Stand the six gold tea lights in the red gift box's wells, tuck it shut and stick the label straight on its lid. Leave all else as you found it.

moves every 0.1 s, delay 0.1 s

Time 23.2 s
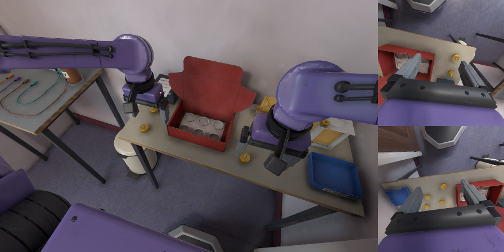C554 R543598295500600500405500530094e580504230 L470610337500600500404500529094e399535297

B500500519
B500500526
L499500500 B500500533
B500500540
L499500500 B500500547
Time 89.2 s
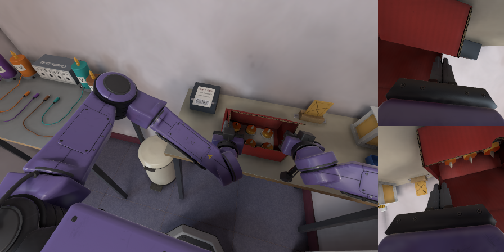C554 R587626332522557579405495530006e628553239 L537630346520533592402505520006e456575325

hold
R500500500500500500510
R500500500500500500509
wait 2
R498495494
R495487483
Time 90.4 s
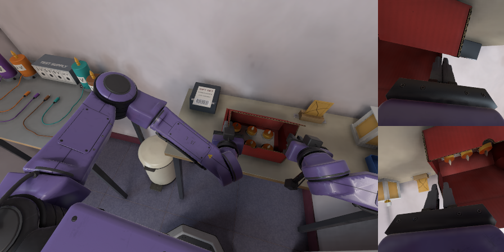C554 R587620325522558578405495530012e631553227 L537630346520533592402505520006e456575325

R545465506483495499500 L497504500506505504500
R535462505482492495494 L496507500509506504500
R520463505483491494500e493476498 L496508500510504503500
R497469505487492495500e491472511 L498507500508502500500e504511500
R473477506492493499500e488471519
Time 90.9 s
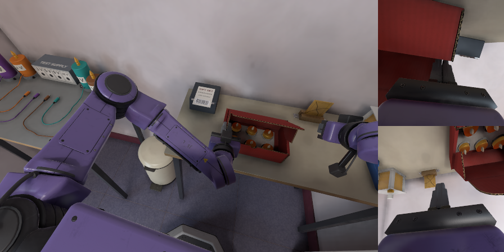C554 R602606327518575564402505522000e629547219 L536632346525524594403499526006e457576325

R453484507496494501500e485470525
R441488508499495503500
R435490508500495503500
R433491507500495504500
R437494505499495504500e475475531
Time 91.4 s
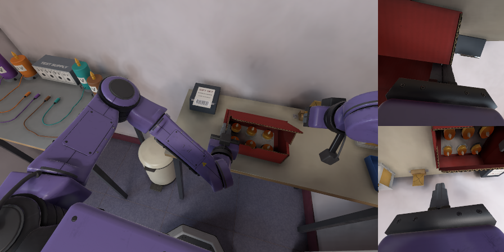C554 R581600330511578562401504513000e621533232 L536633346525522594404498526006e457578325

R446498502499496503500e478482526
R460504497500497502500
R473510492
R484515489
R491519488
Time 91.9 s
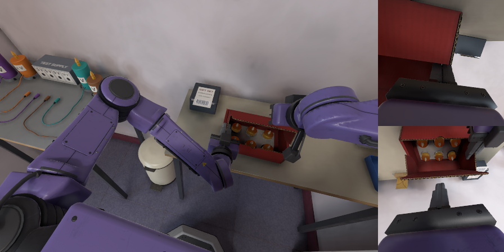C554 R561600329506578562400501509000e613527240 L536633346525522594404499526006e457577325

R495522490
R497524491
R498525494
R500527498
R502527503e503512515
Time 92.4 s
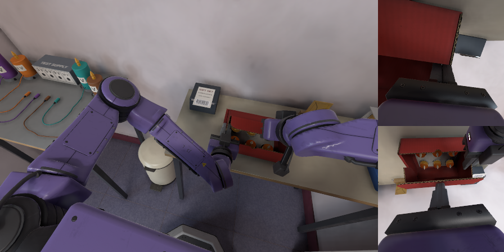C554 R559609325506578562400501508000e613528244 L536633346526521594404498526006e457578325

R503526508
R504522511
R504518513
R504510510
R502501504
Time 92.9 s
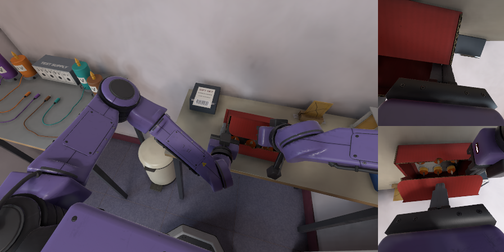C554 R560618328506578562400501508000e613533250 L536633347525521594404498526006e457578325

R501495499
R500493497
R500494498
hold
R501499501
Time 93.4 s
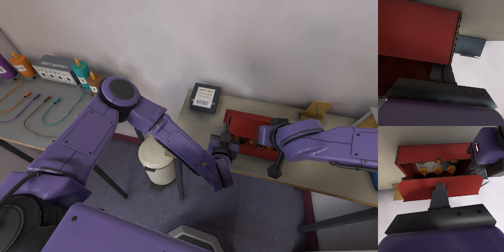C554 R560616327506579562400501509000e613531248 L536633347525521594404499526006e457578325

hold
L500503499
hold
L500502499499500500510
L500500499499500500509
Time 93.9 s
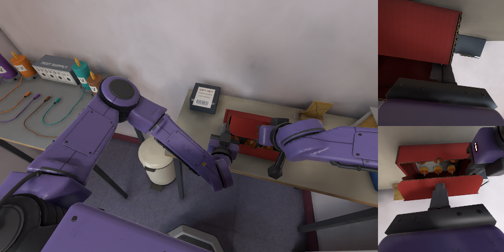C554 R560616327506579562400500509000e613531247 L536633347525521594404499526007e457578325

L497498493
L494495480e492514500
L491493473e487525499
L489494477
L479491489498500502500
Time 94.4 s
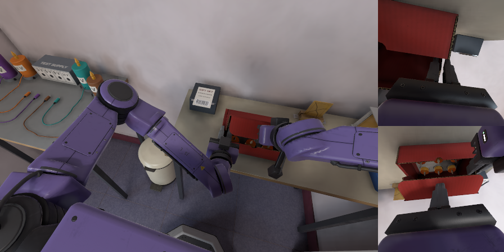C554 R560616327506578562400500508000e613531247 L533631340525522594404499526015e453583325

L464485499495502505500
L458481507491504509500
L466482512488507511500
L483487514486510511497
L497491515485513512500
